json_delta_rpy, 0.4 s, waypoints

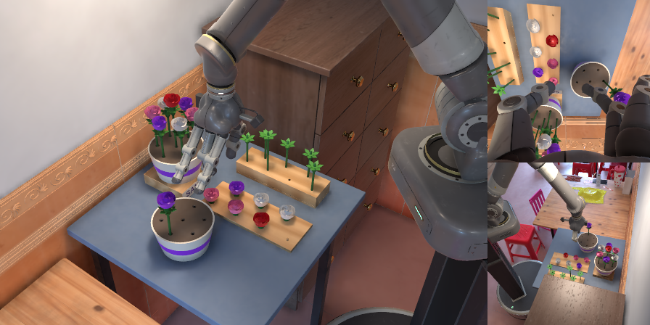R 482 -243 1018, 3 4 -100, 68 73 4, 50, tips 0 -38 176, 30 122 159, 0 35 178, -30 122 159. Base. Camera 574 713 1827, -11 -75 -65, -99 15 0

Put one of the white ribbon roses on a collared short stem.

{"arm": {"position": {"x": -82.9, "y": -43.8, "z": -62.6}, "rotation": {"roll": -0.5, "pitch": 0.0, "yaw": -3.1}, "thumb": {"thumb_x": 0.0, "thumb_y": -0.2, "thumb_z": -0.1}, "index": {"index_x": 0.0, "index_y": 3.0, "index_z": -2.9}, "middle": {"middle_x": 0.0, "middle_y": 0.4, "middle_z": -0.1}, "ring": {"ring_x": 0.0, "ring_y": 2.7, "ring_z": -2.3}}, "base": {"forward": -0.1, "left": 0.0, "turn_left": 0.0}}
